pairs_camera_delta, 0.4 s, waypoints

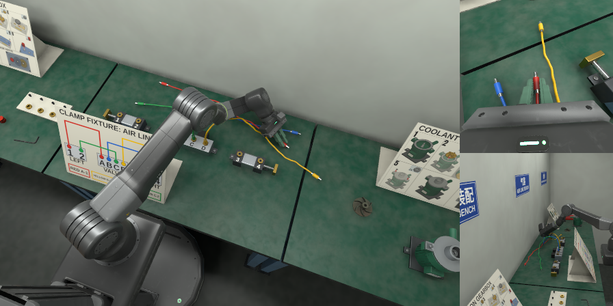R 225 -45 1205, 52 74 43, -66 67 -35, 12. Base. Camera 1088, 3 -43 -90

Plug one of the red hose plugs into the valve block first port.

position x=-64 y=-92 z=-92 rotation rx=+1.8 ry=-22.3 rz=+0.7 grip=-12
